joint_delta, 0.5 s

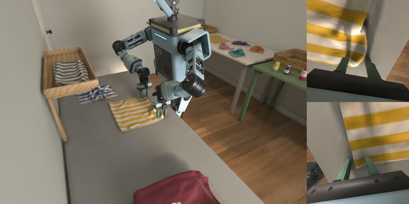R joints 81 12 -120 117 58 -69 24, 222 -31 814, 0 1 -100, 100 2 0, 40. L joints 78 58 -122 132 45 -64 -2, 215 253 813, 0 -1 -100, -100 0 0, 45. Torso joints 515. Base. Camera 715 1145 1611, -36 -75 -56, -90 44 0

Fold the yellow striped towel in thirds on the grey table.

R501504501491505509487477 L504497503490512504491475 B500500500
